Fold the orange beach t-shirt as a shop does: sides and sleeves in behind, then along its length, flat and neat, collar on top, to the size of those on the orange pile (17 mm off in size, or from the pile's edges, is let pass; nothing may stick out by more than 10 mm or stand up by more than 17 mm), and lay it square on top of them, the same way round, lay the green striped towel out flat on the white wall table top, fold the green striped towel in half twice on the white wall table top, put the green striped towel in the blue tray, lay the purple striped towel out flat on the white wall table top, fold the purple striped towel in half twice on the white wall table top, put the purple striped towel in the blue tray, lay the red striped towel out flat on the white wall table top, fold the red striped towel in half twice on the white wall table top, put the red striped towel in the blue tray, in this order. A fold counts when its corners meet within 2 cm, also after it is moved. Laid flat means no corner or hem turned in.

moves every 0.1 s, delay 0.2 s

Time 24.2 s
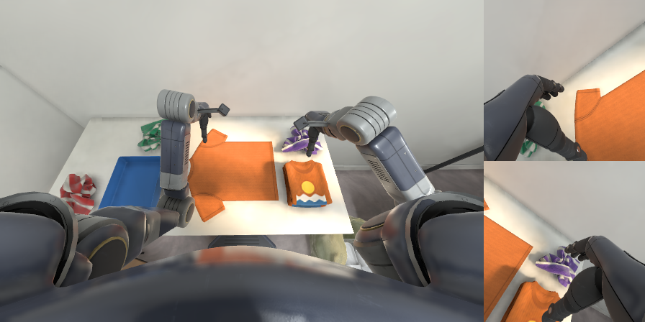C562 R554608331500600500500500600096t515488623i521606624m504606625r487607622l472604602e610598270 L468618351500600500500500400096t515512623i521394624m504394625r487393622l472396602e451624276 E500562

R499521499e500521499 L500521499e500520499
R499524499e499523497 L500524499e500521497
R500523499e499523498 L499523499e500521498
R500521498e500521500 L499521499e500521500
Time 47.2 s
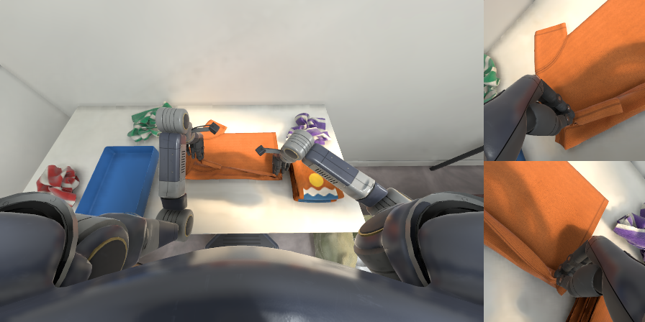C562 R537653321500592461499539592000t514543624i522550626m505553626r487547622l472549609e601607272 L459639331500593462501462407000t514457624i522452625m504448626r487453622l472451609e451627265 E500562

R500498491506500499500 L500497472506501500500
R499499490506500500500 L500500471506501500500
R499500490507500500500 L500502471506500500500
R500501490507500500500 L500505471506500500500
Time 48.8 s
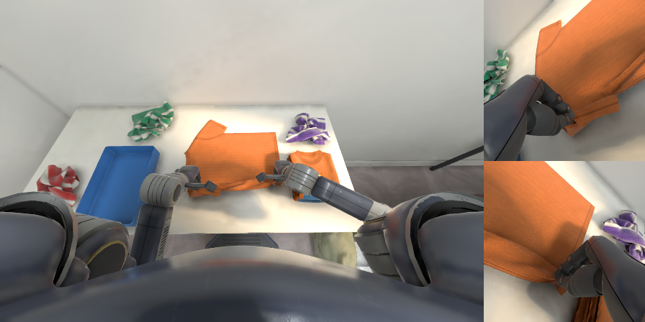C562 R537653313500599486500514599000t514543624i522550626m505553626r487547622l472549609e607606258 L460642301500599486501486401000t514457624i522452625m504448626r487453622l472451609e442622215 E500562

R500500503498500500500 L499500507498500500500
R500500505497500500500 L500500512496500500500
R500500506495500500500 L500500516495500500500
R500500507494500500500 L499500519494500500500
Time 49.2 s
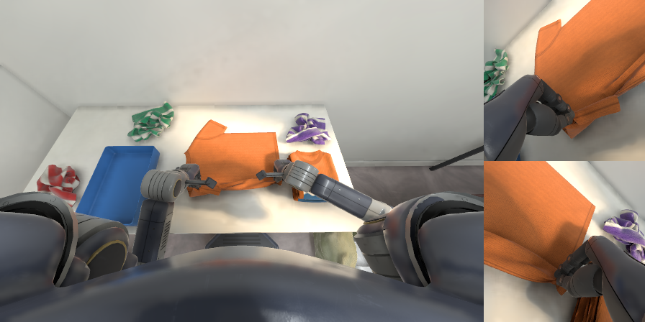C562 R537653314500599484500516599000t514543624i522550626m505553626r487547622l472549609e607606259 L460642304500599484501484401000t514457624i522452625m504448626r487453622l472451609e443623218 E500562

R499500508494500500500 L499500521493500500500
R499500508493500500500 L499500521493500500500
R500500507493500500500 L499501521493500500500
R500501506493500500500 L500503521493500499500
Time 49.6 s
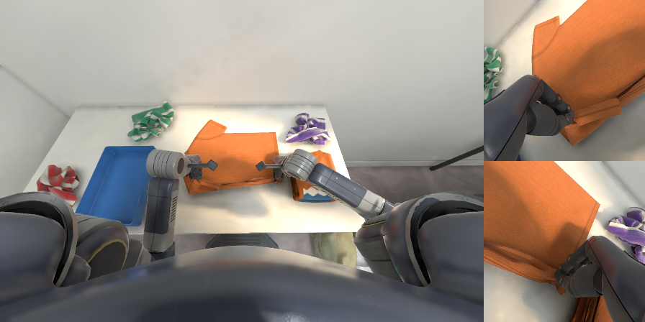C562 R537654317500597475500525597000t514543624i522550626m505553626r487547622l472549609e604608263 L459642312500597474501474403000t514457624i522452625m504448626r487453622l472451609e446628235 E500562

R500501507492500500500 L500505521493500500500
R500502507492500500500 L500506520492500500500
R500502506492500500500 L499507520492500500500
R500503506492500500500 L499509520493500500500
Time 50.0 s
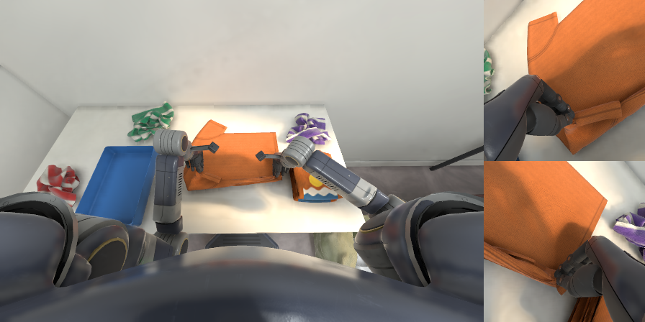C562 R537654320500593463499537593000t514544624i522550626m505553626r487547622l472549609e602609269 L459644321500593463501463407000t514457624i522452625m504448626r487453622l472451609e449630251 E500562

R499503506493500500500 L499510519493500500500
R500503505493500499500 L500511518493500500500
R500504505493500499500 L500512517493500500500
R500504505494500500500 L500513516494500500500
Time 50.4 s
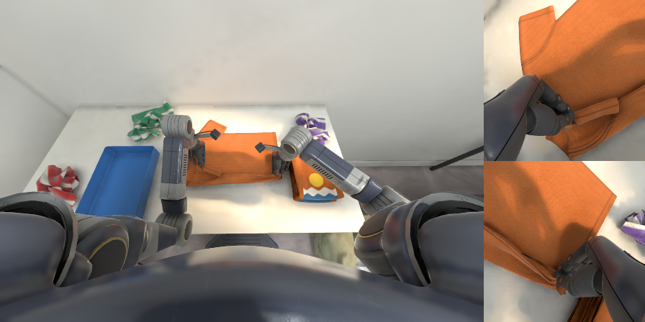C562 R537655322500588452499548588000t514544624i522550626m505553626r487547622l472549609e599608274 L459648330500588452501452412000t514456624i522452625m504448626r487453622l472451609e451628263 E500562

R500504504494500500500 L499513516495499500500
R500503503495500500500 L499512514496499500500
R499503502497500500500 L500511511497500500500
R499503501498500500500 L500509508
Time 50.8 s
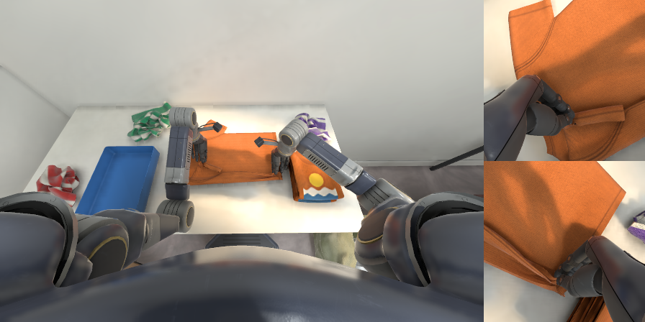C562 R537657324501583444500556583000t514544624i522550626m505553626r487547622l472549609e597607279 L459654337501583444501444417000t514456624i522452625m504448626r487453622l472451609e452625272 E500562

R500502501 L500507506499500500500
hold
hold
L499500499501500500500
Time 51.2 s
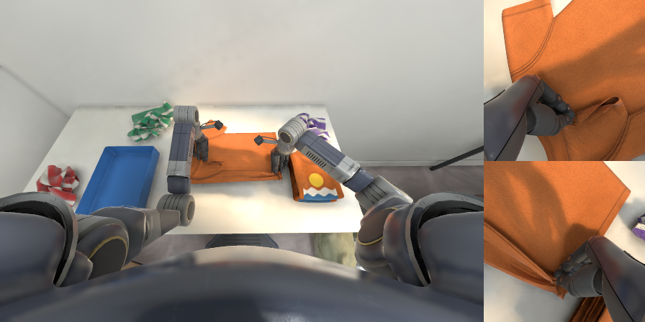C562 R537658325501581441499559581000t514544624i522550626m505553626r487547622l472549609e596607281 L459658340500581441501441419000t514456624i522452625m504448626r487453622l472451609e452624276 E500562

hold
hold
L500499499
hold
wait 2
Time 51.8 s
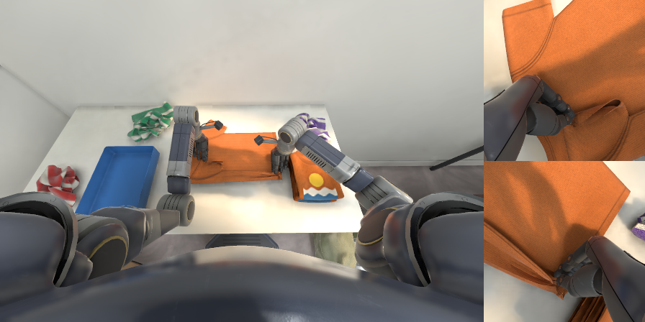C562 R537658325501581441499559581000t514544624i522550626m505553626r487547622l472549609e596607281 L459658340500581441501441419000t514456624i522452625m504448626r487453622l472451609e452624276 E500562

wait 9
L500499501
L500499502
L500500503
R500500500 L499500503
L499499504
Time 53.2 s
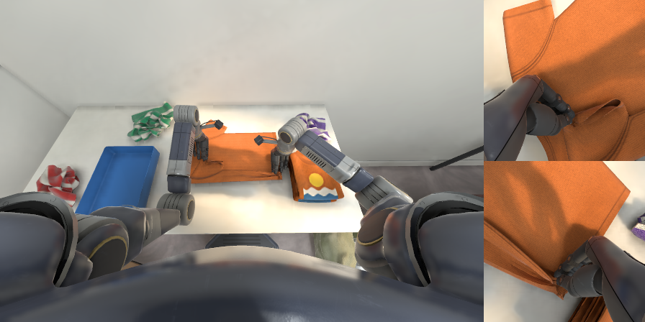C562 R537658325501581442499558581000t514544624i522550626m505553626r487547622l472549609e596607281 L459658341500581441501441419000t514456624i522452625m504448626r487453622l472451609e452624277 E500562

R500499500 L500499505
R500499500 L500500505
L499500504
R499500500 L499499503
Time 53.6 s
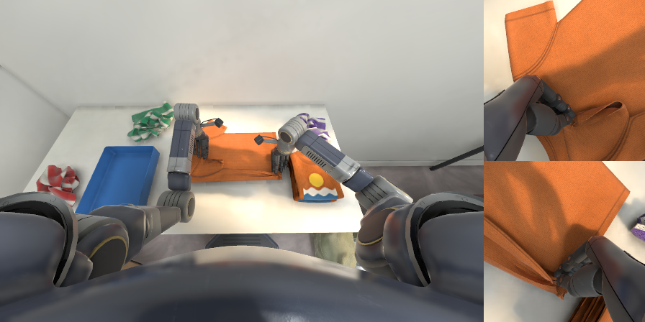C562 R537658325501581442499558581000t514544624i522550626m505553626r487547622l472549609e596607281 L459658343500581441501441419000t514456624i522452625m504448626r487453622l472451609e452623279 E500562

hold
L500500500
hold
hold
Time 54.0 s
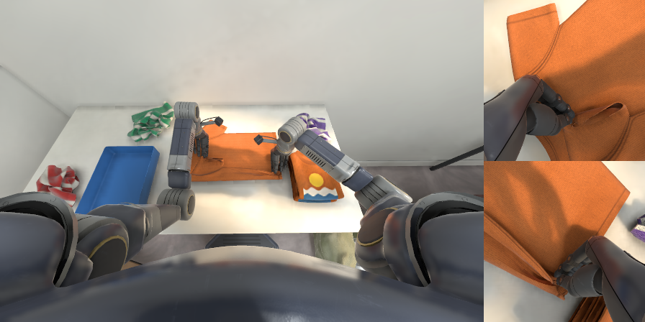C562 R537658325501581441499559581000t514544624i522550626m505553626r487547622l472549609e596607281 L459658345500581441501441419000t514456624i522452625m504448626r487453622l472451609e452622280 E500562

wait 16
Lt506464479
hold
hold
hold
hold
hold
hold
hold
hold
R500498500501500500500t506533482i497481491m500489494r500501500l500501501 L500498500502500500500t505467482i497518491m501511494r500498500l500499501
R500497502503500500500t503516492i499495497m500498497r499508500l498507501 L500497501503500500500t503484492i499505497m500502497r500492500l499493501
R500497503506500500500t502494499i499509499m500509499r500512500l499514501 L500497503505500500500t501508499i500489500m500489499r499483500l499487501
R500497503508500500500t501483501i499515500m500512500r500514500l500516500 L499497504507500500500t500519501i501483500m500488499r500482500l500483500
